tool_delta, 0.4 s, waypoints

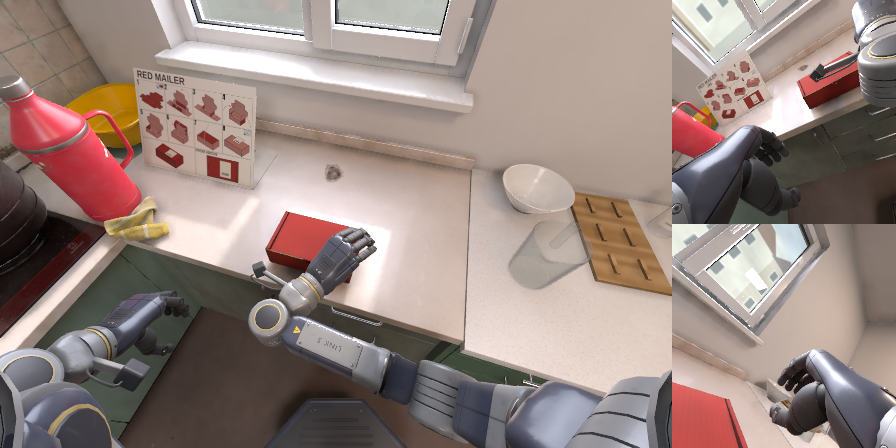R 42 524 346, 58 57 58, 41 -82 41, 29, tips 15 25 125, 21 69 125, 4 69 125, -12 69 121, -28 71 109. L -301 540 172, 9 99 8, -8 8 -99, 46, tips 15 -16 125, 21 -78 126, 4 -78 125, -13 -78 122, -27 -80 109. Base. Head 0 52. Camera 1467, 0 79 61, 100 0 0

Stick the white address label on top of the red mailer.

R500500499500500500501t500499500i500500500m500500500r500500500l500500500 L499501500500500500501t500500500i500500500m500500500r500500500l500500500 B481549577
